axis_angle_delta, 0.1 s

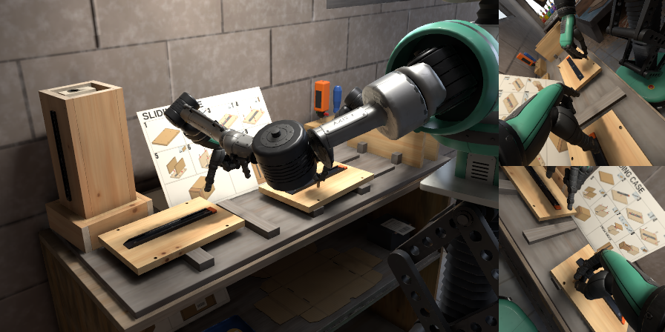R 359 82 942, -5 -2 -100, 95 32 -6, 0, tips 15 38 124, 24 53 125, 7 51 125, -10 41 61, -21 40 56. L 472 300 972, 0 0 -100, 16 99 0, 72, tips 15 13 123, 15 -106 124, 6 -44 74, -10 -40 66, -21 -39 59. Base. Camera -309 1041 1454, 64 -67 -38, -73 -68 -3

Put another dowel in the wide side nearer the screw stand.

right position: -0.8 0.9 -1.8; rotation: 0.92 0.29 0.28 0.1; thumb: 0.0 0.3 -0.1; index: -0.1 -0.3 -0.1; middle: 0.0 -0.1 -0.1; ring: 0.0 0.0 0.0; little: 0.0 0.0 0.0
left position: 0.0 -0.1 0.0; gripper: 7.2; thumb: 0.0 0.0 0.0; index: 0.0 0.0 0.0; middle: 0.0 0.0 -0.1; little: 0.0 0.0 0.0
base: 0.0 0.0 0.0
